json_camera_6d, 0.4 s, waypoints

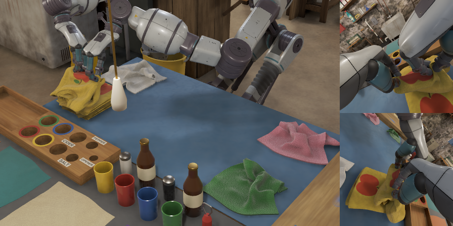R -350 -178 1848, -4 89 45, 57 39 -72, 0, tips 24 51 151, 30 71 155, 6 68 154. L -274 -139 1779, -7 89 45, 56 -34 76, 1, tips 19 -47 152, 31 -67 154, 6 -70 154. Base. Camera 1805, -3 -83 -55
{"right": {"position": [-0.350, -0.178, 1.848], "rotation": [0.819, -0.224, 0.529, 0.573, 0.389, -0.722], "gripper": 0.000, "thumb": [0.024, 0.051, 0.151], "index": [0.030, 0.071, 0.155], "middle": [0.006, 0.068, 0.154]}, "left": {"position": [-0.274, -0.139, 1.779], "rotation": [-0.829, -0.299, 0.473, 0.556, -0.338, 0.759], "gripper": 0.001, "thumb": [0.019, -0.047, 0.152], "index": [0.031, -0.067, 0.154], "middle": [0.006, -0.070, 0.154]}, "base": [0.000, 0.000, 0.000]}

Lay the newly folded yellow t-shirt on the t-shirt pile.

{"right": {"position": [-0.323, -0.161, 1.900], "rotation": [0.822, -0.273, 0.500, 0.570, 0.407, -0.714], "gripper": 0.000, "thumb": [0.024, 0.072, 0.142], "index": [0.029, 0.053, 0.147], "middle": [0.006, 0.061, 0.151]}, "left": {"position": [-0.246, -0.122, 1.830], "rotation": [-0.829, -0.295, 0.475, 0.559, -0.395, 0.729], "gripper": 0.000, "thumb": [0.025, -0.070, 0.143], "index": [0.029, -0.052, 0.147], "middle": [0.006, -0.063, 0.150]}, "base": [0.000, 0.000, 0.000]}
